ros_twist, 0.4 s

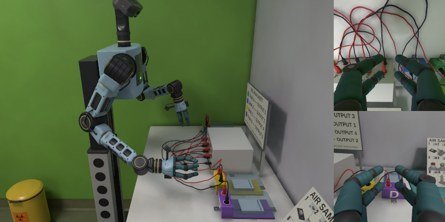R 373 -339 185, 100 1 -4, 1 -100 7, 20, tips 18 -18 131, 19 18 131, -19 18 131, -19 -19 131. L 342 141 184, 27 -1 -96, 1 100 -1, 20, tips 19 18 131, 19 -18 131, -19 -18 131, -19 18 131. Base. Camera 323 -1250 763, -6 94 -34, 100 5 -2

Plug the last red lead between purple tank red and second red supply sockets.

right_twist: {linear: {x: -0.013, y: 0.002, z: 0.009}, angular: {x: 0.00, y: 0.00, z: 0.00}}
right_gripper: {position: 0.020}
right_thumb: {thumb_x: 0.000, thumb_y: 0.000, thumb_z: 0.000}
right_index: {index_x: 0.000, index_y: 0.000, index_z: 0.000}
right_middle: {middle_x: 0.000, middle_y: 0.000, middle_z: 0.000}
right_ring: {ring_x: 0.000, ring_y: 0.000, ring_z: 0.000}
left_twist: {linear: {x: -0.010, y: 0.010, z: 0.010}, angular: {x: 0.00, y: -0.02, z: 0.01}}
left_gripper: {position: 0.020}
left_thumb: {thumb_x: 0.000, thumb_y: 0.000, thumb_z: 0.000}
left_index: {index_x: 0.000, index_y: 0.000, index_z: 0.000}
left_middle: {middle_x: 0.000, middle_y: 0.000, middle_z: 0.000}
left_ring: {ring_x: 0.000, ring_y: 0.000, ring_z: 0.000}
cmd_vel: {linear: {x: 0.000, y: 0.000}, angular: {z: 0.000}}
